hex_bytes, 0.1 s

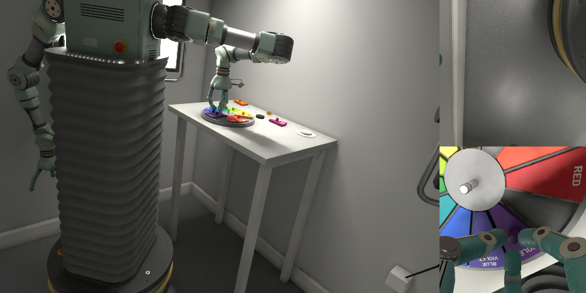R 42 370 1348, 0 100 0, -41 0 -91, 14, tips 0 -16 146, 13 7 146, -13 7 145. L -719 832 1287, 0 100 0, 98 0 -18, 142, tips 0 82 147, 71 -41 147, -71 -41 147. Base. Camera 1288, 5 38 92, 99 -13 0

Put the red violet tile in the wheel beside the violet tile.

8DE7677D4800800800DDF80080080080581080E7EC80E80E800800800800800800000800800800800800800800800800800800800
